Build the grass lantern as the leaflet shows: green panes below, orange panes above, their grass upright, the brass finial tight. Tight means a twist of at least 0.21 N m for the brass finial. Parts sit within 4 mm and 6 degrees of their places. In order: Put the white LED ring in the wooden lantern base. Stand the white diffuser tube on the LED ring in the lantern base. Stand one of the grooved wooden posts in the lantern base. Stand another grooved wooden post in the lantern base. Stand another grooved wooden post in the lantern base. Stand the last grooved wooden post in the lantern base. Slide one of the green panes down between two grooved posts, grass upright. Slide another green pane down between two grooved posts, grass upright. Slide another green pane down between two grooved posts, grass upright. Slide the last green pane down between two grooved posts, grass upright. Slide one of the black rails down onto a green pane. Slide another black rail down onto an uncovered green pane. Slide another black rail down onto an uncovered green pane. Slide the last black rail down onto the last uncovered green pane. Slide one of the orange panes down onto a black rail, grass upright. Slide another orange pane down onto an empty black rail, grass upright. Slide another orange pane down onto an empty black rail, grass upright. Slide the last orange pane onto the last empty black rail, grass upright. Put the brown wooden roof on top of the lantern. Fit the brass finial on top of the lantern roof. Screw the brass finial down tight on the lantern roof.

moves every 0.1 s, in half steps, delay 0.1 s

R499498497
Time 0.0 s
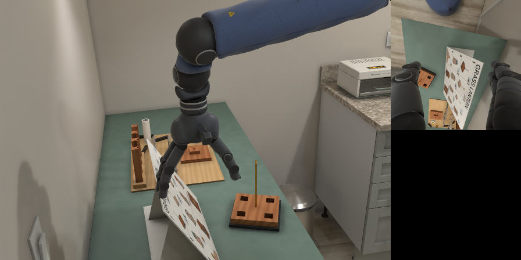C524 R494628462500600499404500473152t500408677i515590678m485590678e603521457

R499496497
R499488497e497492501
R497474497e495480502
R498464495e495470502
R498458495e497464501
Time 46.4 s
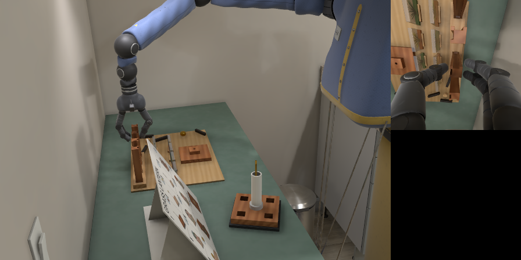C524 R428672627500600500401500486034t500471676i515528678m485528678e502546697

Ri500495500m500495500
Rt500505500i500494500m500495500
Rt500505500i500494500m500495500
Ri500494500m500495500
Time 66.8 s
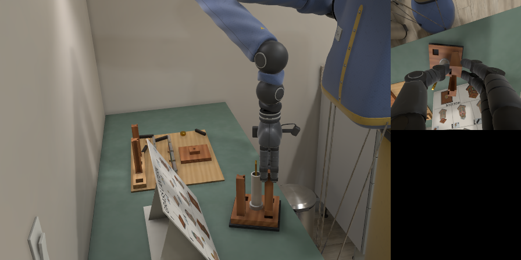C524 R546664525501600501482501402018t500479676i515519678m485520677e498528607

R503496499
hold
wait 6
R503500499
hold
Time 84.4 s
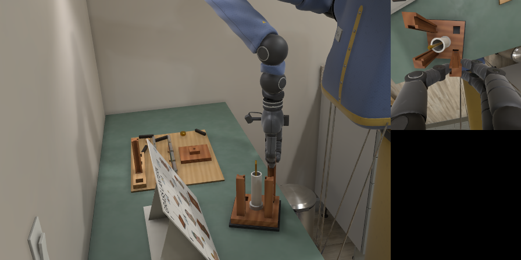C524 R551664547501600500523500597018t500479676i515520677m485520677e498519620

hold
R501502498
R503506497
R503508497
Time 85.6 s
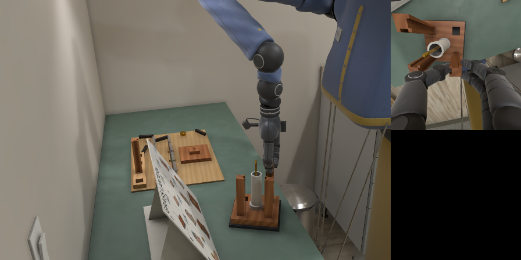C524 R550670547502600500525499597018t500479676i515520677m485520677e496524620

R503506499
R503504497
R503498499
hold
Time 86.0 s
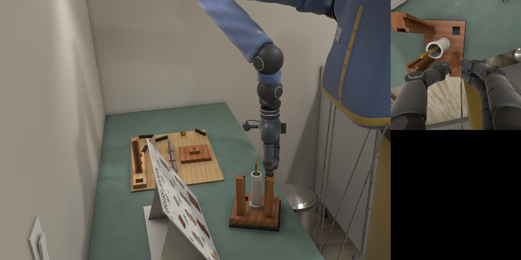C524 R550671547502600500525499597018t500479676i515519677m485520677e496525620

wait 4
Rt500510496i500491497m500492497
R502498496t500504499i500497499m500497499
Rt500499500i500501500m500501500
Rt500498500i500502500m500502500
Rt500497500i500503500m500503500
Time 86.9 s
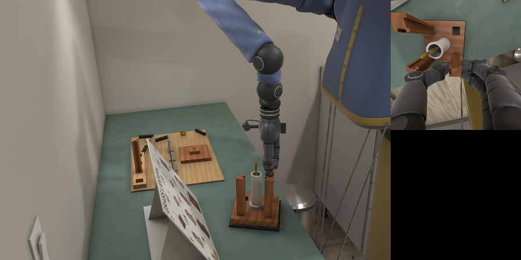C524 R549671547502600500525499597022t500477676i515521678m485522677e496525620

Rt500496500i500504500m500504500
Rt500494500i500506500m500506500
hold
hold
hold
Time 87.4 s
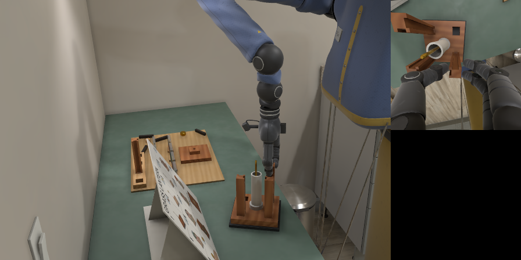C524 R549671547502600500525499597034t500471676i515527678m485528677e496525620

hold
Rm500500501
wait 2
R503496499
R503484499
R501468498
R492450503
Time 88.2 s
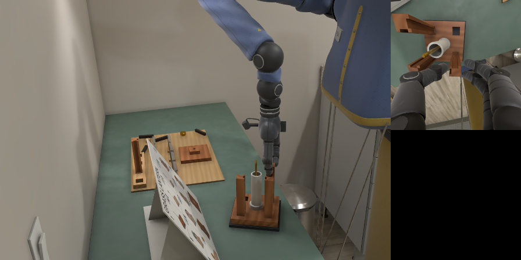C524 R549667547502600500525499597035t500471676i515528678m485528678e497522621

R477440512
R447446527501498498500
R420462541501496498500e505462592
R404476549500492500500
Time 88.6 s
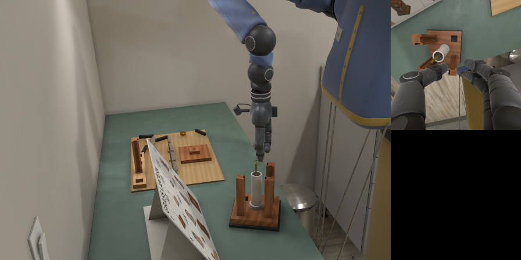C524 R535655555502600500522499597035t500471676i515528678m485528678e498512636

R396486552501488503500
R396494552501488503500
R396500552501488503500e504496579
R396502552501488503500e507496567
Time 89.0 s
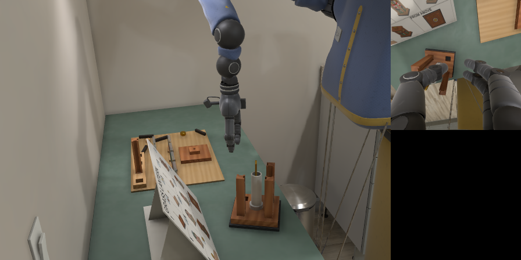C524 R514655566502600500514500599035t500471676i515528678m485528678e499509655

R396500552501488503500e508500561
R395502554501488503500e508502556
R395502554501488503500e508502552
R395502554501488503500e506504544
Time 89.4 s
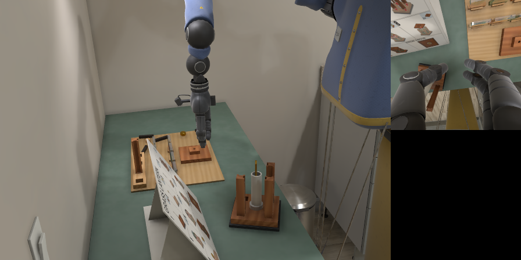C524 R490656578501600500504500600035t500471676i515528678m485528678e501509668

R395500554501488503500e504510539
R394500551501488503500e498536549
R396502552501488503500e497540542
R395504554501488503500e496534529
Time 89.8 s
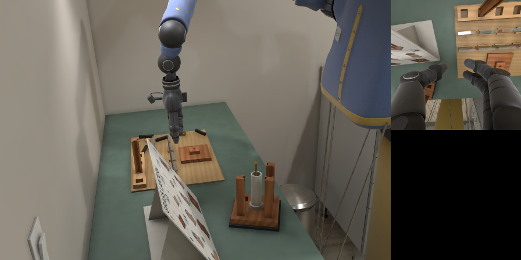C524 R466656591501600500495500600035t500471676i515528678m485528678e502514678

R396502552501490503500e494542528
R398504553501490503500e493538516
R399508554501492503500e493528501
R411506543501494503500e490540502
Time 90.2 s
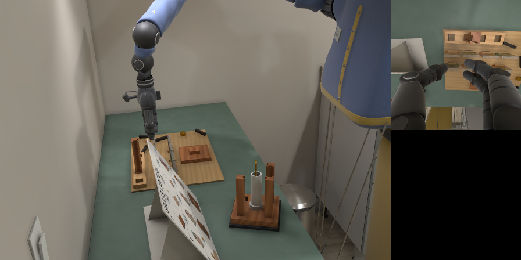C524 R442658604501600500487501599035t500471676i515528678m485528678e501521681

R430508534e488546501
R457514523e490536498
R481514509
R496508500
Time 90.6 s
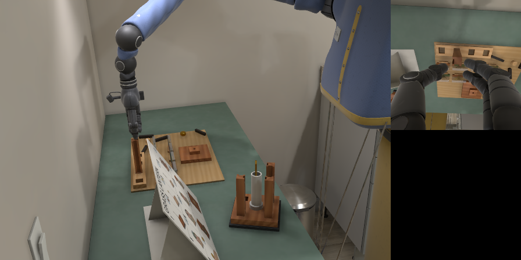C524 R431661610501600500486501599035t500471676i515528678m485528678e499527682

hold
R504498495501500503500
hold
hold
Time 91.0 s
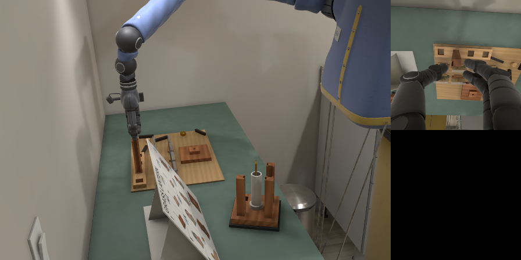C524 R431661610500600500486500599035t500471676i515528678m485528678e499528682

hold
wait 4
R503494499
hold
R503496497
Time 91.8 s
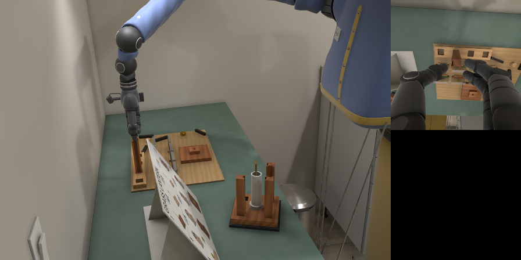C524 R431661610500600500486500599035t500471676i515528678m485528678e499527682

hold
hold
R501508498
R501520498
R501532498
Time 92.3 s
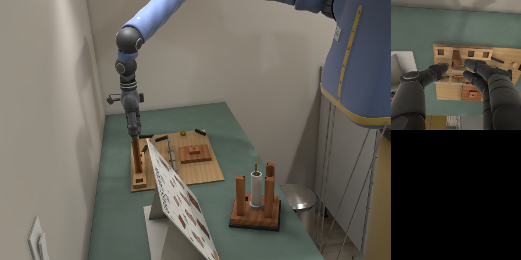C524 R431664610500600500486500599035t500471676i515528678m485528678e499529681

R500540500
R501532498
R503518499
R504506500
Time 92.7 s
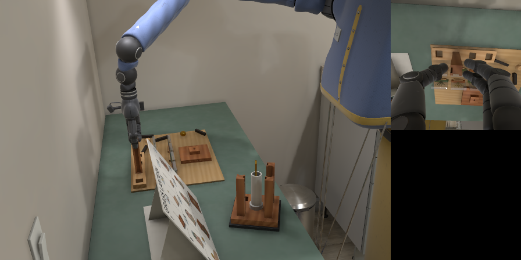C524 R430671610500600500486500599035t500471676i515528678m485528678e497534680

hold
hold
Rt500504501i500496501m500494500
hold
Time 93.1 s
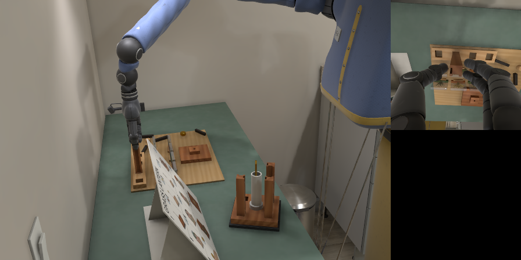C524 R430671610500600500486500599033t500471676i515527678m485527678e498534681

Rt500504500i500495500
Rt500506500i500494500m500494500
Rt500506500i500494500m500494500
Ri500494500m500494500
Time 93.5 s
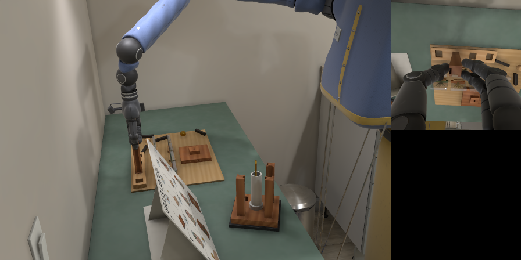C524 R430671610500600500486500599021t500477677i515521679m485521679e498534681

Rt500502499i500499499m500498499
Rt500507497i500495498m500495498
Rt500513495i500492497m500491496
Rt500516494i500488496m500488496
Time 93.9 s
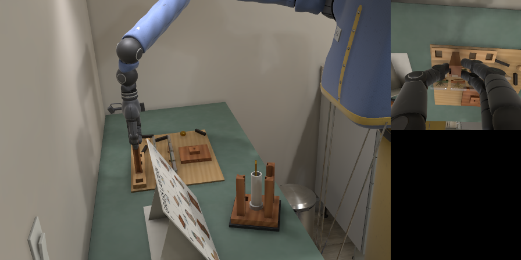C524 R430671610500600500486500599019t500478677i515520678m485520678e497534681

Rm500488495
Rm500487495
hold
hold
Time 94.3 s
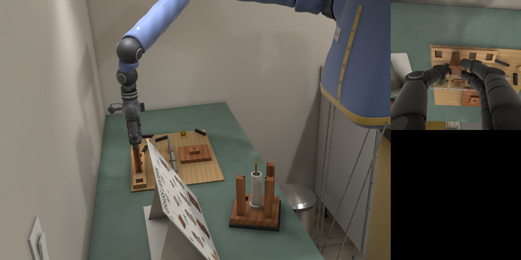C524 R430671610500600500486500599018t500479677i515519678m485519678e497534681

R503482497
R503464497
R507442494
R516426489
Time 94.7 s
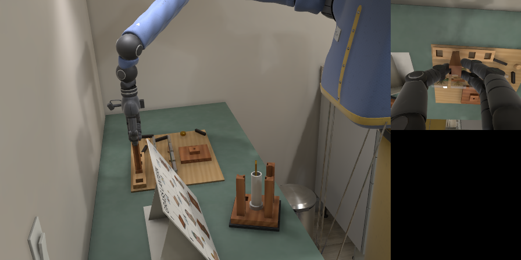C524 R431664610500600500486500599018t500479677i515519678m485519678e499530682

R536424479500502500500
R557436466501506498500
R578452452501510498500
R596468442501512498500e504482495
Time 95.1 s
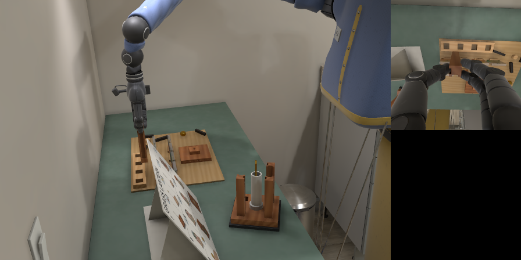C524 R443651603499600500490500600018t500479677i515519678m485519678e501521684

R607486436501512498500e500492491
R611500433501514498500e494504484
R613508434499514497500e490514478
R613510432499514497500e488516473
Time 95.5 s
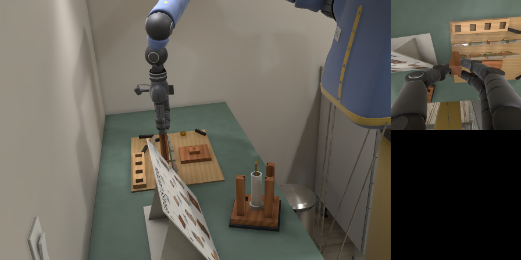C524 R466650589500600501501499600018t500479677i515519678m485519678e501520681

R615510433499514497500e486518463
R615512433501514498500e484518458
R613512432499516497500e484520451
R613512432499516497500
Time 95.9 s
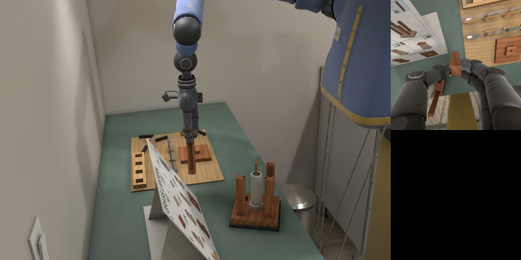C524 R491653574500600501512499599018t500479677i515519678m485519678e498523671

R613512432501514498500
R613512434501512498500
R609514437499510497500e488524424
R602516443499508497500e490524423
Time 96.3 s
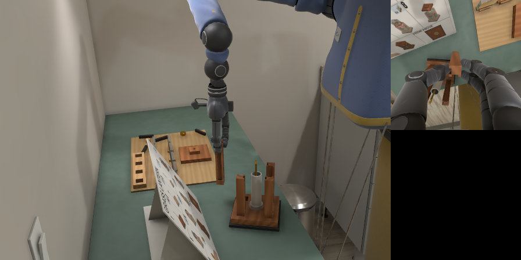C524 R516657559501600501522499598018t500479677i515519678m485519678e494527654

R582518453e492522439
R557520464498502499500
R532522482
R511522496
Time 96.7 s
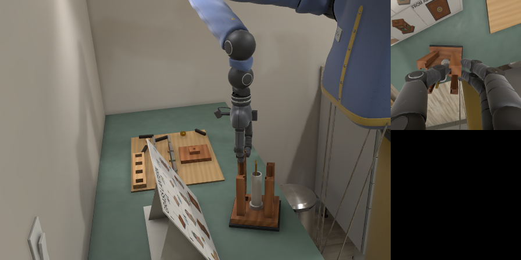C524 R529662552501600501524499597018t500479677i515519678m485519678e493531642

R502514501
hold
hold
hold
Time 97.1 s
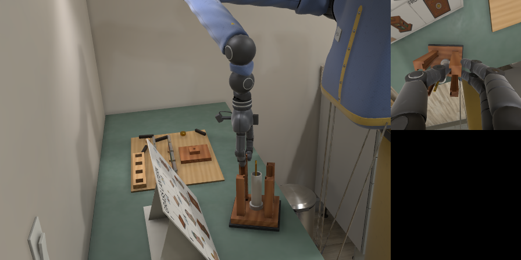C524 R529664552501600501524499597018t500479677i515519678m485519678e492533642

hold
hold
hold
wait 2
R501500498
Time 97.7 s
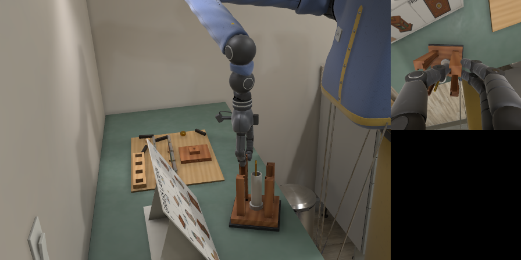C524 R529664552501600501524499597018t500479677i515519678m485519678e492533642

hold
hold
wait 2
R503502499
R503504499
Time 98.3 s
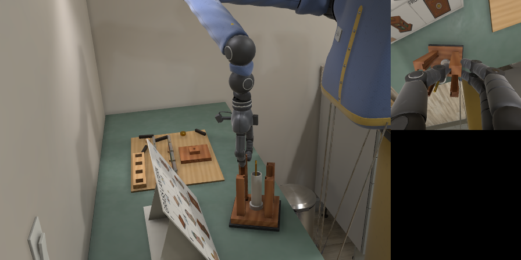C524 R528665552501600501524499597018t500479677i515519678m485519678e492534642

hold
R502502496
R503506497
R503508499
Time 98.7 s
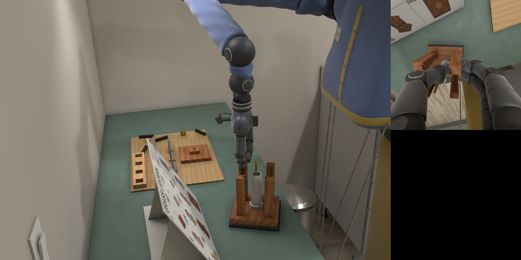C524 R528666552501600501524499597018t500479677i515519678m485519678e492535642

R503508499
R503508499
R503508497
R503508497
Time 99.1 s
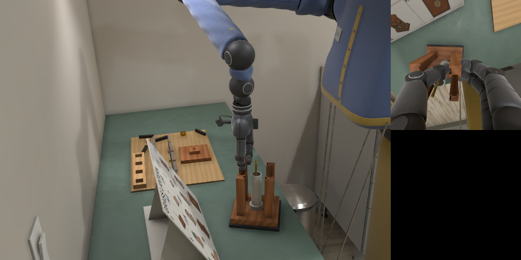C524 R528668552501600501524499597018t500479677i515519678m485519678e492537642

R503508497
R503508497501502503500
R503506497
R503506497
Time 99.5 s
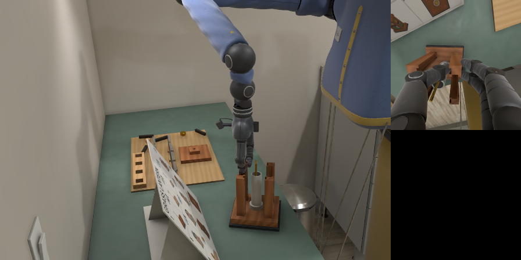C524 R529670552500600501525499597018t500479677i515519678m485519678e492538640

R503506499
R503498499
hold
hold
hold
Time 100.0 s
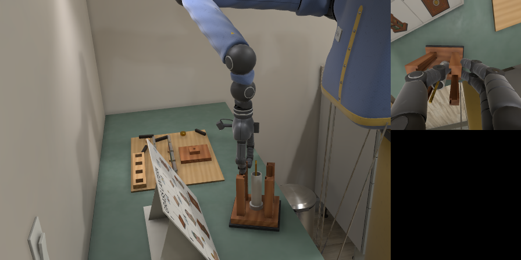C524 R529671552500600501525499597019t500478677i515519678m485520678e492539640

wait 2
Rt500513495i500490497m500490497
Rt500505498i500496499m500496499
Rt500499500i500501500m500501500
Rt500498500i500502500m500502500
Rt500497500i500503500m500503500
Rt500496500i500504500m500504500
Rt500490500i500510500m500510500
Rt500483500i500518500m500517500
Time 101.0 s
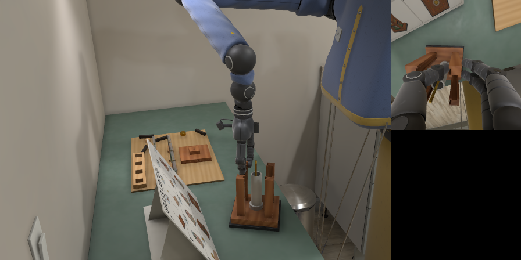C524 R529671552500600501525499597030t500473677i515525678m485525678e492539640

Rm500516500
hold
hold
hold
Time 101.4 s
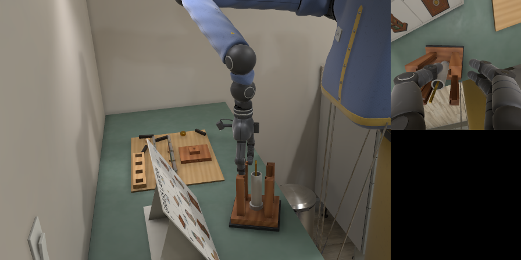C524 R529671552500600501525499597060t500458677i515540678m485541678e492539640

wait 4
R501496498
R501484498
R503466499
R494452508
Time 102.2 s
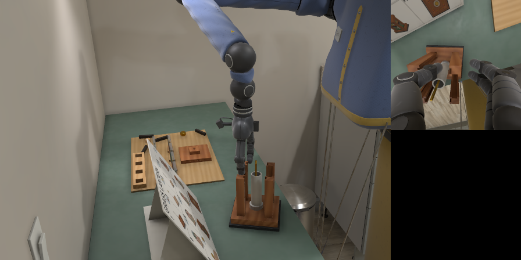C524 R529667552500600501525499597060t500458677i515540678m485541678e492536641

R484444521
R464454547501506498500
R440474572501514498500
R426494587502522496500e512496615
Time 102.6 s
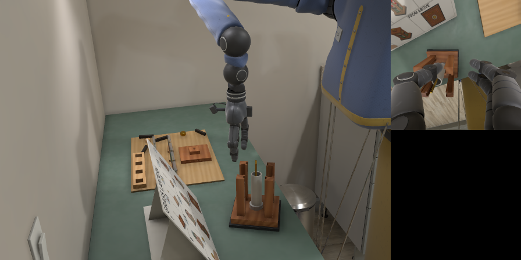C524 R520658563501600501530499595060t500458677i515540678m485541678e494529657

R424508593502530495500e515508614
R424514593502536495500e518516611
R424518591502536495500e521518599
R424520591504536495500
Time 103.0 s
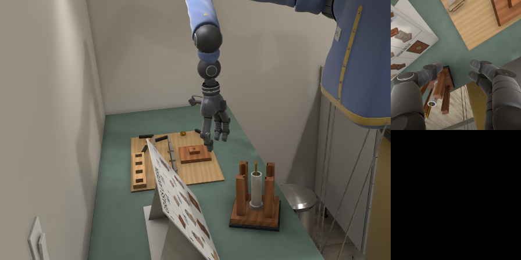C524 R500662587507600501556495583060t500458677i515540678m485541678e498532681

R424522591504536495500
R424522591503536497500
R424520593505536498500e523516563
R424520593506536496500e520514553
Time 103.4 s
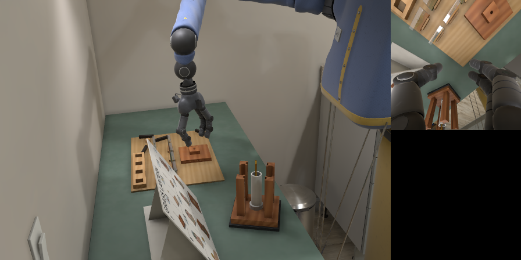C524 R485666605510599501574491566060t500458677i515540678m485541678e504536699

R424520591506536496500e519518550
R424522593508536497500e516522542
R424520593508536497500e513518530
R424520591508536497500
